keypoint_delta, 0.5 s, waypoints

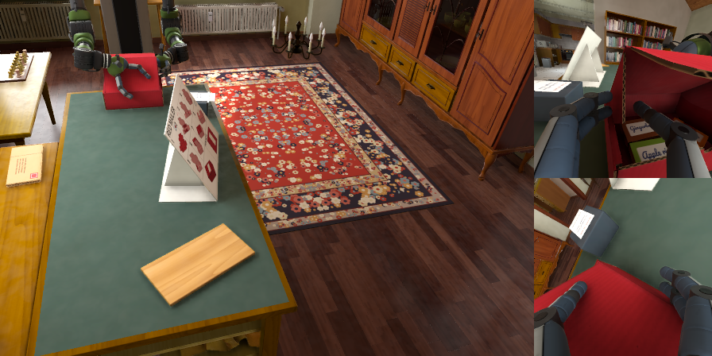R -505 839 1686, 71 69 -10, -56 48 -67, 100, tips 0 -59 145, 12 58 147, -12 58 147. L -450 828 1806, -1 5 -100, -100 0 1, 28, tips 0 23 145, 12 -23 147, -12 -22 147. Base. Camera 942, 4 61 79, 100 -6 0

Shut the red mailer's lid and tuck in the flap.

R500500500498504497503499503t500501500i500500500m500500500 L515469568456542519454546501t500500500i500500500m500500500 B500500500
